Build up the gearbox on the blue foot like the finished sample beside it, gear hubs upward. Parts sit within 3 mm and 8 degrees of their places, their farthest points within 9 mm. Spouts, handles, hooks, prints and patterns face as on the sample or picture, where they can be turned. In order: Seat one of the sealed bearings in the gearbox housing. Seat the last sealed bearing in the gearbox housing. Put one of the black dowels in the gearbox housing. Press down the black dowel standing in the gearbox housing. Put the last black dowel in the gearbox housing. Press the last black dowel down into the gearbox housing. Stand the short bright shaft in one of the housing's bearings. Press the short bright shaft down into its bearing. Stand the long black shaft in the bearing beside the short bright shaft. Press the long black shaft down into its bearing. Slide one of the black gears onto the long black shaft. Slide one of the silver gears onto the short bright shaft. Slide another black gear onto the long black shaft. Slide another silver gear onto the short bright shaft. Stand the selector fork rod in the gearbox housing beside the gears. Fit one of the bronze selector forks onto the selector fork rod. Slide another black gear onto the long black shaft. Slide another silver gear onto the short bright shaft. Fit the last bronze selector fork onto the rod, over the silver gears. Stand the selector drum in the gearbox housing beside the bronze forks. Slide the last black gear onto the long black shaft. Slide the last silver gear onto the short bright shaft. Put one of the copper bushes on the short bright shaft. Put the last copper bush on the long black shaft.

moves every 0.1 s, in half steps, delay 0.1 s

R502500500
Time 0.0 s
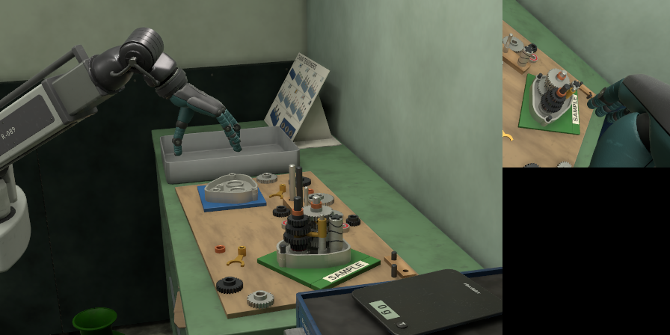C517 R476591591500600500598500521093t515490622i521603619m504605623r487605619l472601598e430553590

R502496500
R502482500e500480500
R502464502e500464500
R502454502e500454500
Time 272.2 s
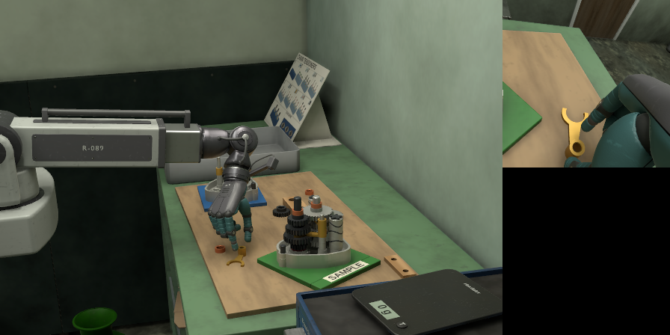C517 R489657621522597489443503418015t515523622i515572623m506536587r491531578l481532571e467605646

R502518500
hold
hold
hold
Rt500504500i500496500
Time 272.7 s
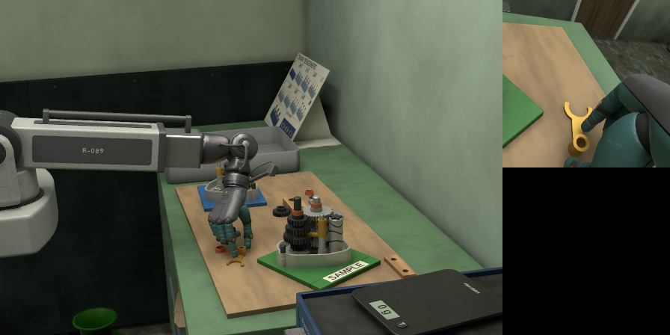C517 R489660621522597489443503418015t515523622i515572623m506536587r491531578l481532571e467608646

Rt500507500i500493499
Rt500510500i501490499
Rt500508500i501492499
Rt500502499i500497500m500500499r500500498l501500499
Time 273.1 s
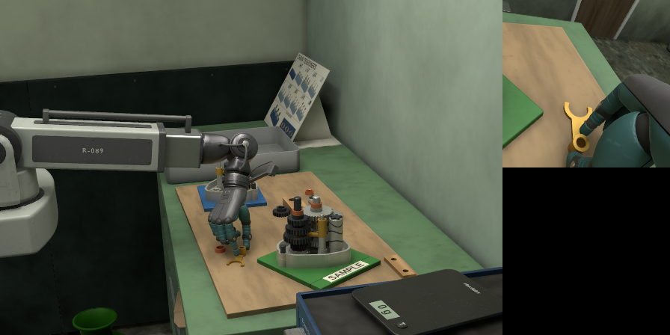C517 R489660621522597489443503418004t515531622i516564622m506536587r491531578l481532571e467608646

Rt501506497i501494499m500499496r500499496l501500497
Rt501510495i501488497m500498496l502499496
Rm500498496r500499496l502499496
Rt501513496i502486496m500498496r500499496l502500496
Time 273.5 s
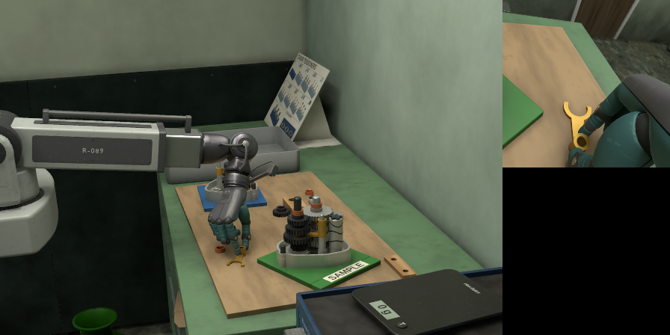C517 R489660621522597489443503418000t515533620i516561622m506535584r492530575l482531567e467608646

Rm500498496r500499496l502500496
Rm500499496r500499496l501499496
Ri502488497m500499496r500499496l501499496
Rm500499496r500499496l500499496
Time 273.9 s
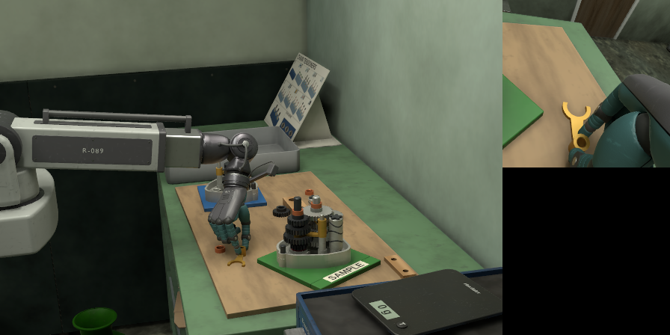C517 R489660621522597489443503418000t515533621i516560622m507533579r492529572l484530562e467608646

R500490502500498500500m500499496r500499496
R500472504m500499496r500499496l500500498
R499462518500492500500m500499496r500500496l500501499
R495466536500484500500
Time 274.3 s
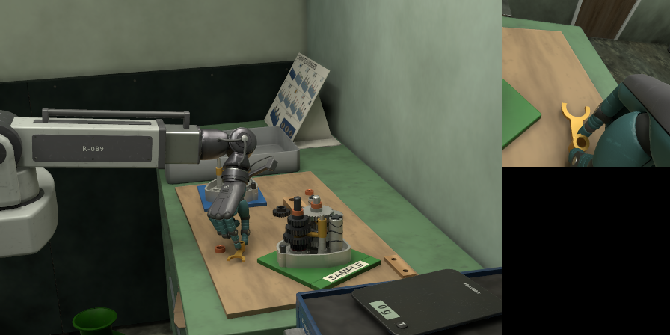C517 R488656622522597489444503417000t515533621i516560622m507532574r492528568l483530558e467606646

R490470555500476500500m500500497r500500497l500501499
R489468573500468500500
R488464585500462500500
R486464585500462500500m500501498r500501498
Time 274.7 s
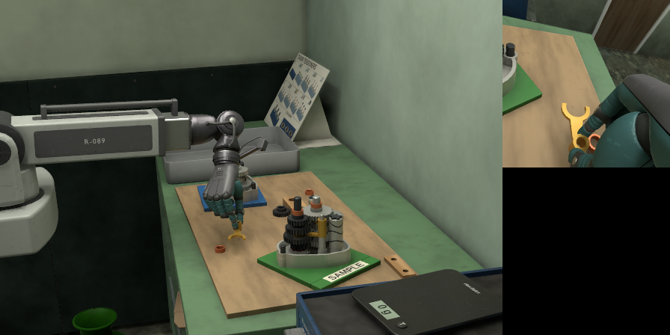C517 R486649636524597493462503408000t515533621i516560622m507532571r492528565l483531557e460600656

R488462585500462500500
R488464585502462502500
R488464585502462502500
R486462585502462500500
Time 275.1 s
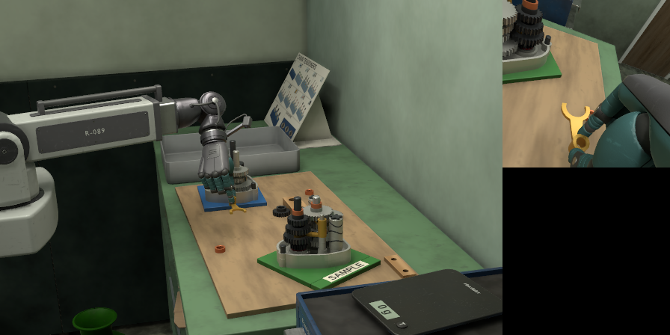C517 R483640655524597500490503401000t515533621i516560622m507532570r492529564l483531556e450593669

R488462583502462500500
R488464585500462500500
R490464585500462500500
R488464585502462500500
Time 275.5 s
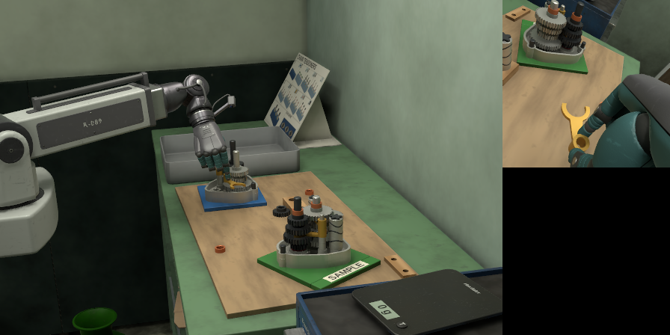C517 R480632674523597507519502402000t515533621i516560622m507532570r492529564l483531556e441586681

R488462585502462500500
R490462583502462500500t503514496r500500498
R490462585502462502500
R488464585502462502500
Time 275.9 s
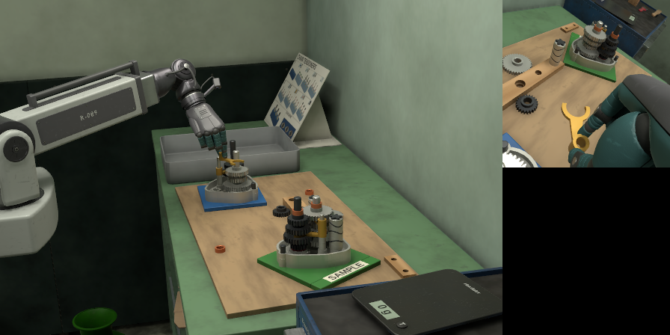C517 R476624694520597513546503411000t515533621i516560622m507532570r492529564l483531556e434580691

R490468581502464500500
R492474575502466500500
R494494559502472500500
R499524536502484500500
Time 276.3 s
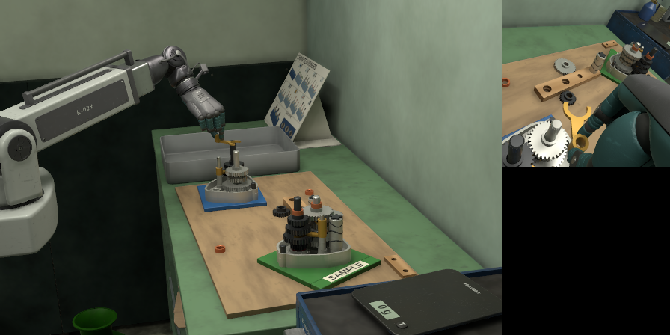C517 R473618711516597518567503426000t516533622i516560622m507532570r492529564l483531556e429574701

R501532514500492500500
R502518504
hold
R502500498
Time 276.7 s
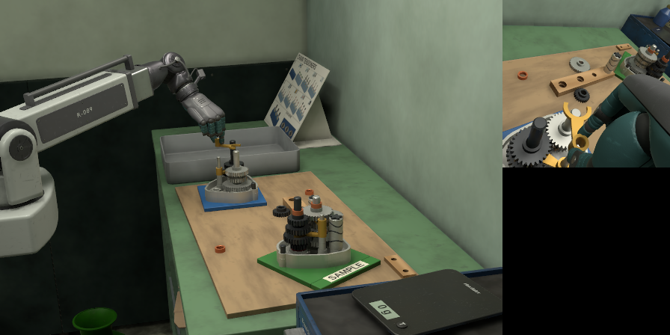C517 R473622715515597519572503430000t516533622i516560622m507532570r492529564l483531556e428578703

hold
R502500496504500500500
R499502492508496499500
R499508490508496499500
R501518492506498498500
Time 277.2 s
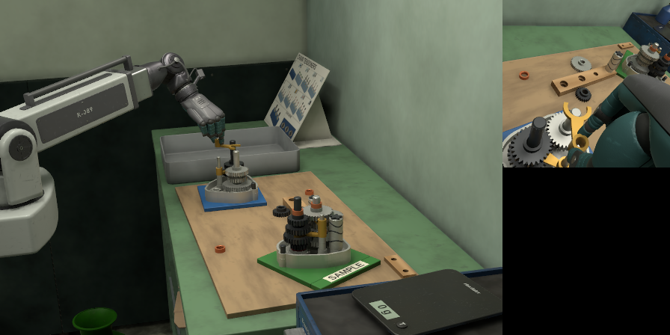C517 R473623715515596522572505431000t516533622i516560622m507532570r492529564l483531556e427578701

R504528496
R504532498
R502530498
R502522498
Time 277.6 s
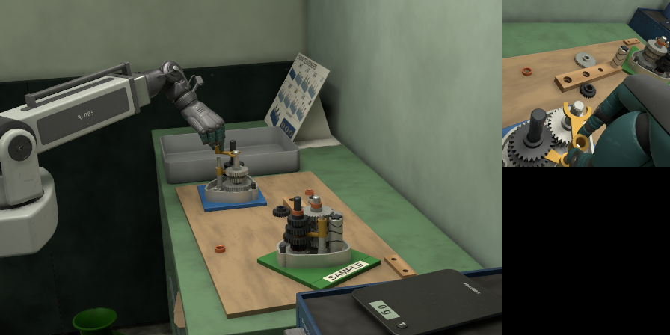C517 R473628714516596524573505432000t516533622i516560622m507532570r492529564l483531556e427582699

R502514498
hold
hold
hold
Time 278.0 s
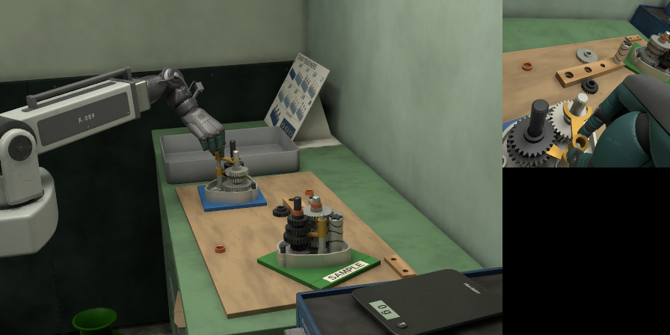C517 R473632714516596524573505432000t516533622i516560622m507532570r492529564l483531556e426585699

R502512498
R502524498498498502500
R502518500t501514494
R504506500500500500500
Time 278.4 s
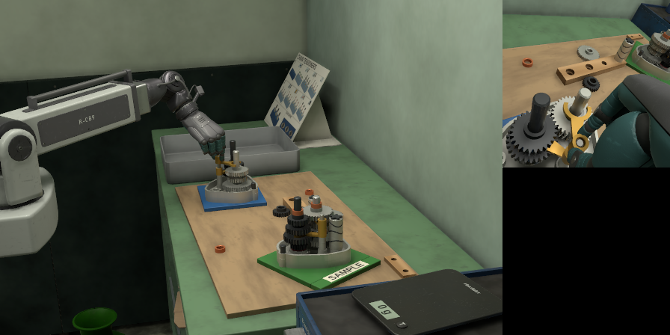C517 R473635714515596524574505432000t516533622i516560622m507532570r492529564l483531556e427587699

hold
hold
hold
R500500498498500498500
R500504498
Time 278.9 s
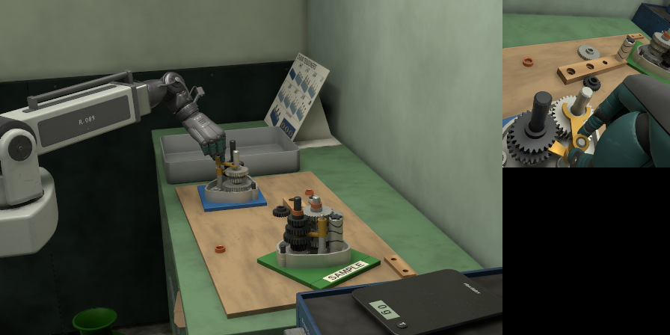C517 R473635714515596524573505432000t516533621i516560622m507532570r492529564l483531556e427588699

R502506498500502500500
hold
R502502500500504500500
R502502500500506500500
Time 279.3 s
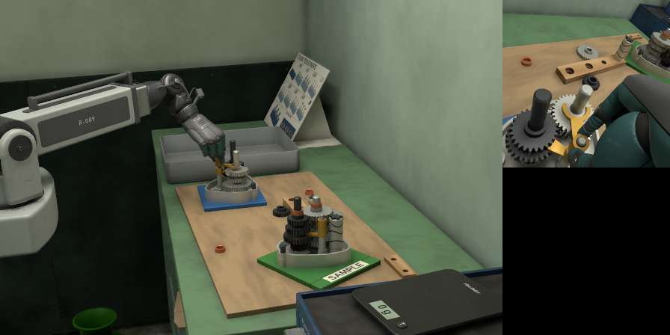C517 R473636714516596523573504432000t516533621i516560622m507532570r492529564l483531556e426589700

R502502500500506500500
R502502498500502500500
R502504498500496500500
R502508498
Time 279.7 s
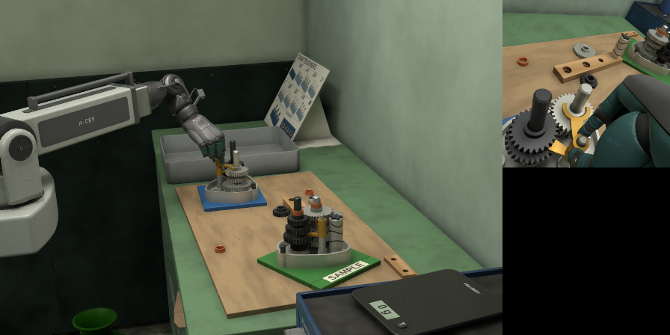C517 R473636714517596522570504429000t516533621i516560622m507532570r492529564l483531556e427589701

R502508498
hold
hold
hold
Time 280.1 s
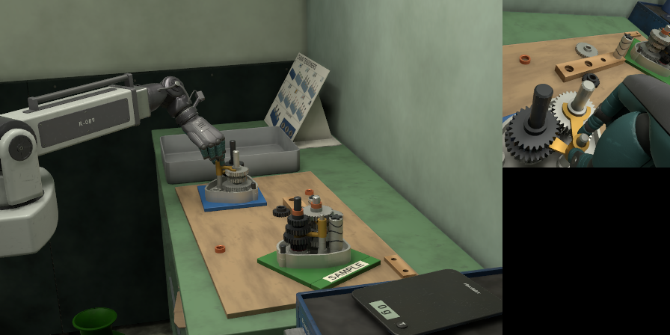C517 R473638714517596523572504430000t516533621i516560622m507532570r492529564l483531556e426590700

R504502500t501507498i501494499r500500499
Rt501500500i500501500r500500499
R502500498t500499500r499500500
Rr499500500
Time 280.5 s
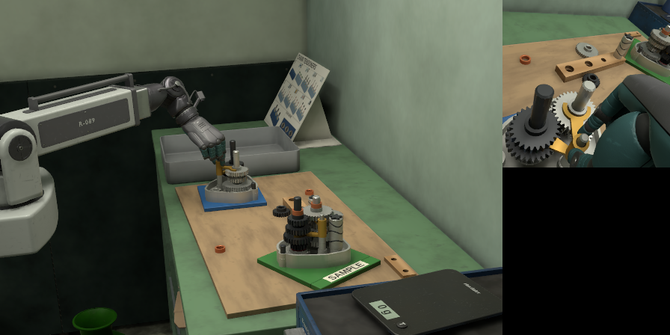C517 R473638714517596523572504430000t516532621i516560622m507532570r492529564l483531556e427590700

Rt500499500i500501500r500500499
Rr500500499
Rt500498499i500502500
hold
R502492498t500499500
R502478498i499502500m500501507r500500503l500500506
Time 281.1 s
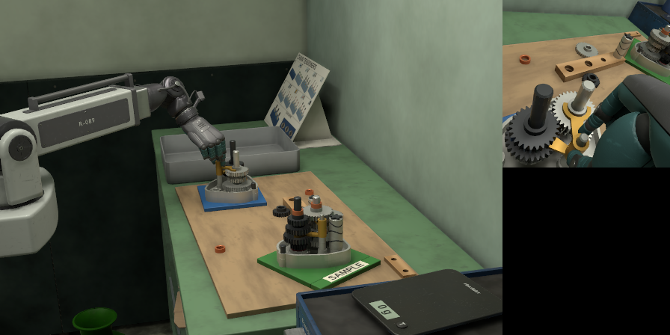C517 R473638714517596523572504430003t516530621i516563622m507532570r492529564l483531556e426590700

R502468500t499501501m500501506r499501510l500500505
R504462500m500502512l500501507
R504472498m500501505r499501505l500500507
R502486498m500500507r500502505l500501509
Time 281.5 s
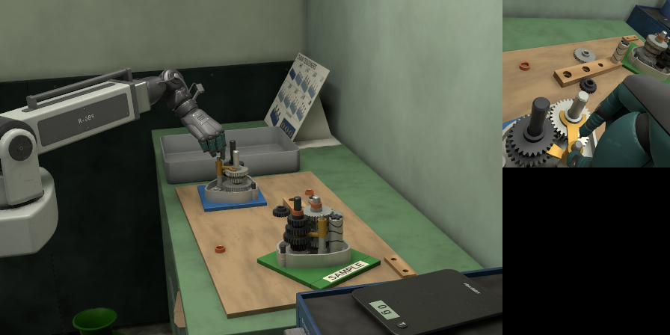C517 R473631714517596523572504430004t515530622i515565622m507533576r492529572l482531562e426585700

Rm500501505r500501503l500500505
Rr500501503l500501504
Rm500501503l500501502
R504488498t500494500i499506500m500502503l500501502
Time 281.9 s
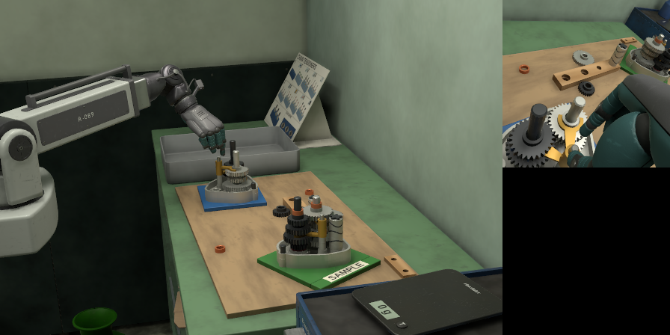C517 R473630714517596523572504430004t515530622i515565622m507535584r491531577l482531568e426584700

R506464496500498502500t500491500i499509500
R515450485500490502500t500488500i500511500
R532452470500478500500
R543468457498468500500
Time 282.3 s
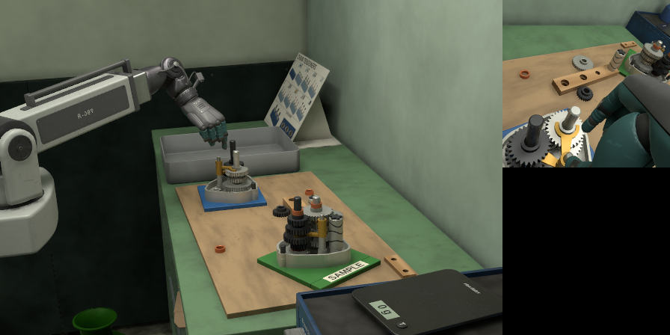C517 R474623713515596523574505433017t515523622i515573623m507536587r491531578l482532570e428578698

R546492450498464500500
R548508448498462500500
R548514450498462502500
R548514450498462502500
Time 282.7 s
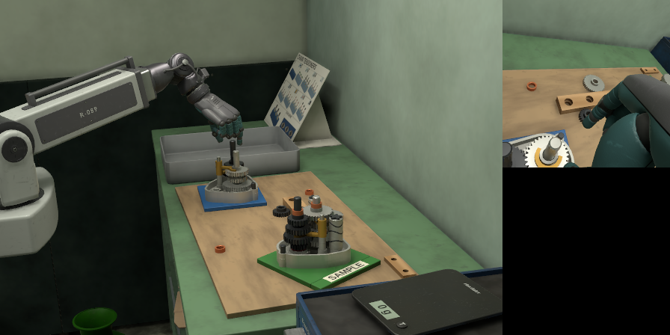C517 R483620703508597525589504454024t515518622i515577623m507536587r491531578l482532570e434576684

R548514450498462500500
R546514448500462498500
R546514448500462498500
R548514450498462500500
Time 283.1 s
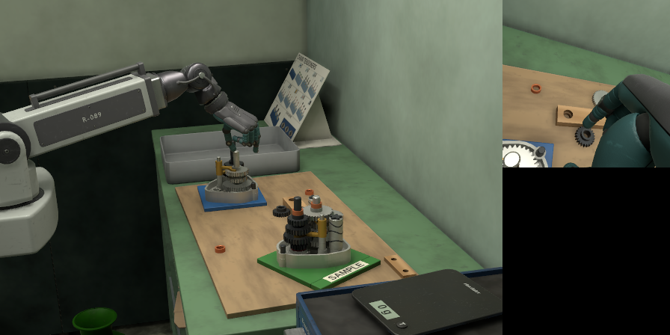C517 R493623692500597525598504482024t515518622i515577623m507536587r491531578l482532570e444578669

R548514450496462500500
R546512450498462498500
R546512450498462498500
R546514450498462500500
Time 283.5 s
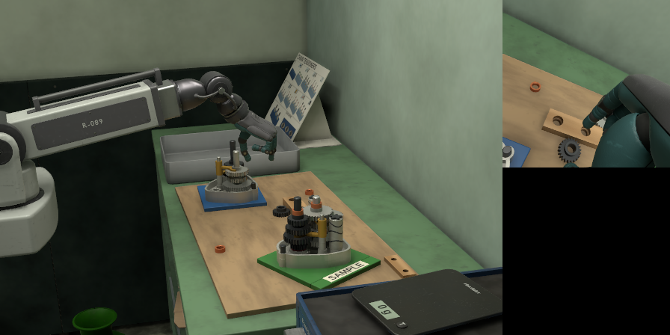C517 R503626682494597522599504511024t515518622i515577623m507536587r491531578l482532570e456580656

R547514452498462500500
R547514452498462498500
R547514452498464498500
R546514450498462498500
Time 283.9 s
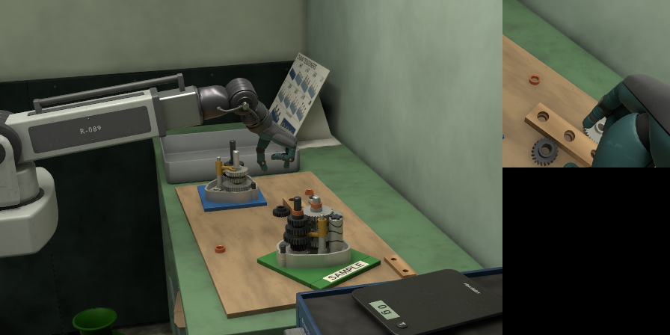C517 R512629671488598518592504539024t515518622i515577623m507536587r491531578l482532570e470582643

R546514450498462498500
R546512450498462498500
R547512452498462498500
R545514455498464498500
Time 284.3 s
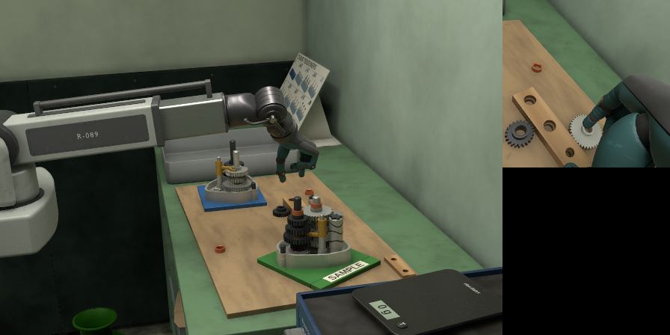C517 R522632661485598513577503563024t515518622i515577623m507536587r491531578l482532570e486584632

R545514455498464500500
R539512459500468500500
R530508468500474498500
R518504479500484498500
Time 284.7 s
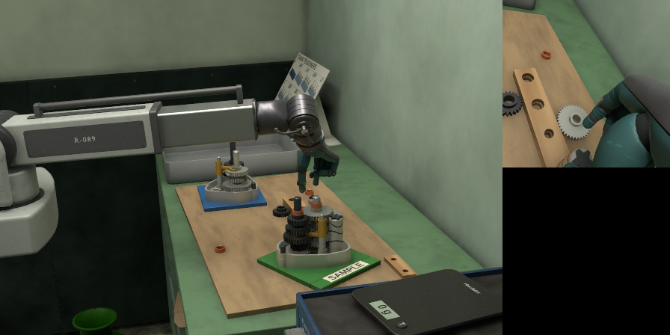C517 R531635651483598508558503582024t515518622i515577623m507536587r491531578l482532570e502587622

hold
hold
hold
hold
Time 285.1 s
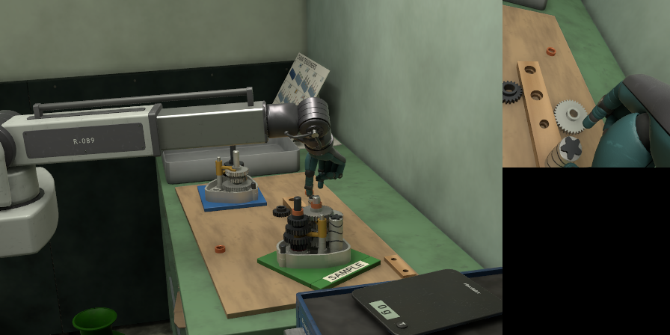C517 R534635648484598507552503586024t515518622i515577623m507536587r491531578l482532570e506587619

hold
R500500500
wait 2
R500500502496492496500
R500500502493484492500
R498500502493478486500
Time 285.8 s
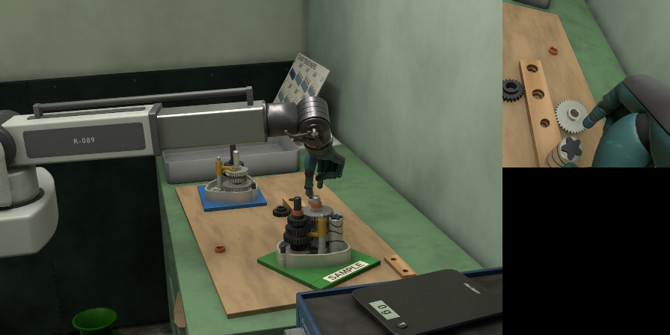C517 R533635649485599504548504587024t515518622i515577623m507536587r491531578l482532570e506587620

R498500504493472482500
R498500504493470482500
R498500502495468482500
R498500500497466484500
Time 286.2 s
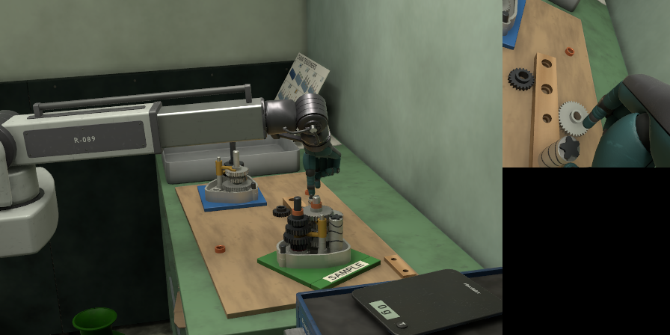C517 R533635649498600497529504595024t515518622i515577623m507536587r491531578l482532570e505586622

R498500500497466486500
R498500500499466486500
R498500500499464488500
R500502498499464490500
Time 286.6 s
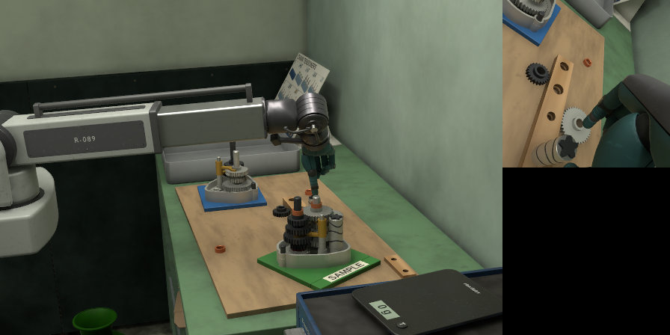C517 R533635649511599496504503600024t515518622i515577623m507536587r491531578l482532570e506586623

R500502500501464492500
R500500500502462494500
R500500498502466496500
R502500498502472498500
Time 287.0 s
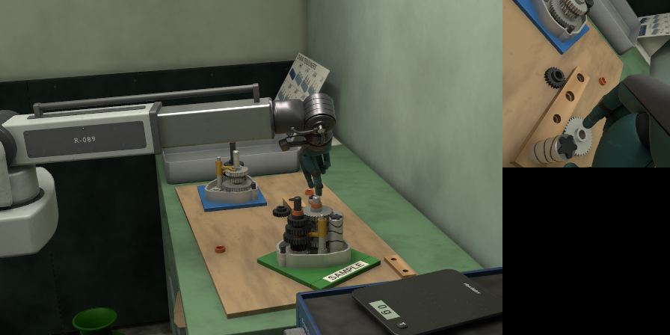C517 R533636650517598501476504597024t515518622i515577623m507536587r491531578l482532570e510586623

R502500500500480500500
R500500500500490500500
R500500500500496500500
hold
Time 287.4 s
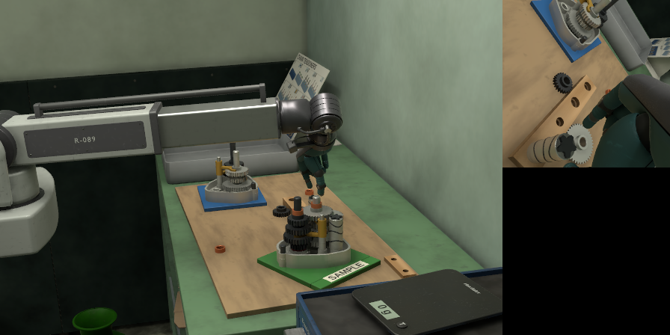C517 R533636650518598503464503593024t515518622i515577623m507536587r491531578l482532570e513586623

hold
R515486487494496500500
R530472474490490499500
R536468471490486497500
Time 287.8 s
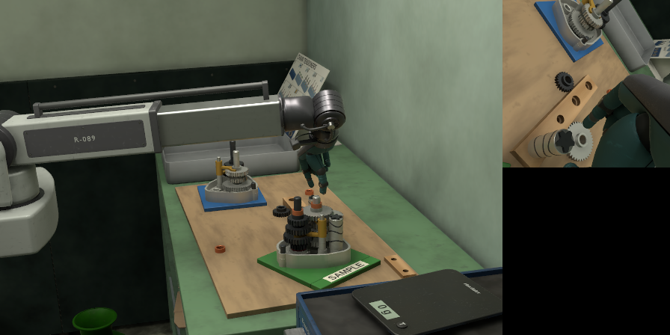C517 R535633648518598501462506592024t515518622i515577623m507536587r491531578l482532570e515585623

R532472474490488497500
R521482484494492498500
hold
hold
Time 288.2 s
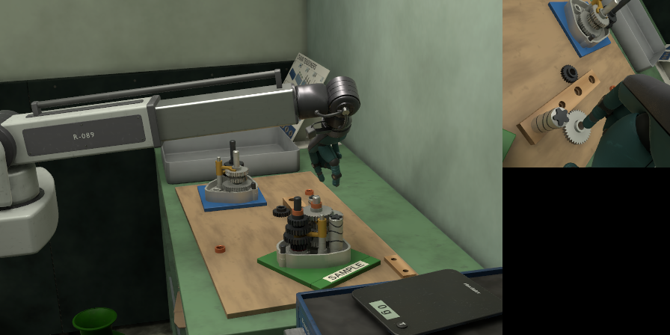C517 R541629643520598497455512588024t515518622i515577623m507536587r491531578l482532570e522578621

hold
hold
R499488482506500500500
R495474464514500499500
R492462448520500499500
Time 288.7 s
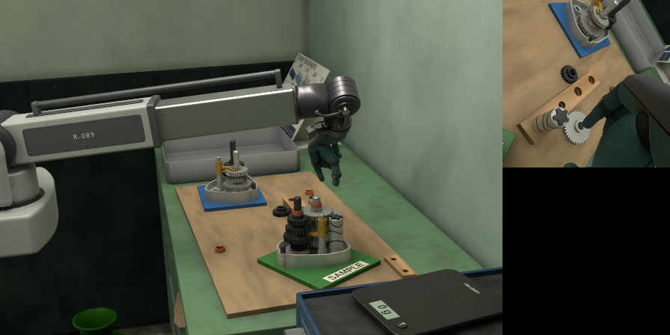C517 R541628642520598499455510589024t515518622i515577623m507536587r491531578l482532570e522578620

R494458440524500498500
R494462446522498498500
R497472460516498499500
R499486480
